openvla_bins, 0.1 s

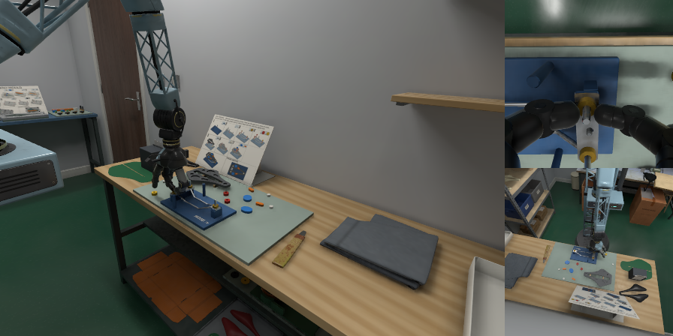R -296 86 991, -4 93 35, -72 -27 64, 13, tips 0 -21 158, 30 100 173, 0 15 160, -30 101 174. Base. Camera 514, 4 -93 -36

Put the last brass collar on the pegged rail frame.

128 128 128 128 128 128 0 128 127 129 128 128 128 128 129 128 128 127 128 128 128 128
